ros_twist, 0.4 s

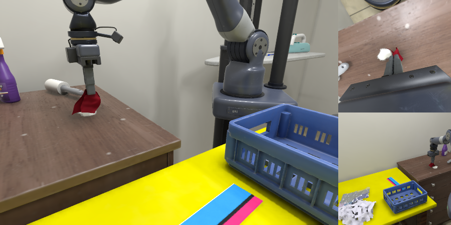R 374 -450 881, 0 0 -100, 74 68 0, 2. Camera 889 -132 1027, -92 -17 -35, -18 98 0

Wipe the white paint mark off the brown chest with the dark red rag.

twist: {linear: {x: -0.056, y: -0.077, z: -0.021}, angular: {x: 0.00, y: 0.00, z: 0.00}}
gripper: {position: 0.000}
